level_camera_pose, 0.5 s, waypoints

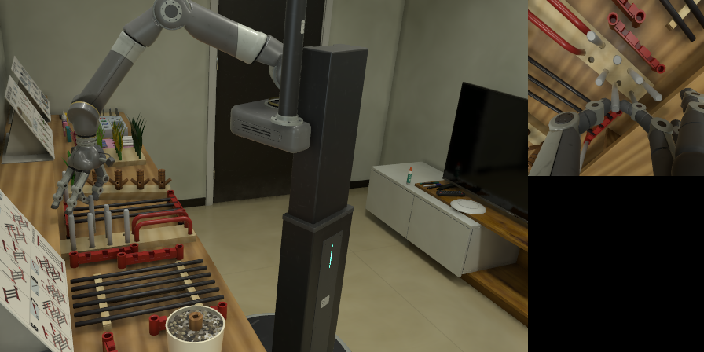R -511 673 1454, 0 100 0, -48 0 -87, 11, tips 0 -19 175, 30 110 168, 0 15 178, -30 110 168. Base. Camera 846, 2 36 93, 100 -6 0
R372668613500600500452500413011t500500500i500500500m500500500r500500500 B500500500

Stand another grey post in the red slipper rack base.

R386663638500600500451500413000t500509497i500487507m500486494r500487507
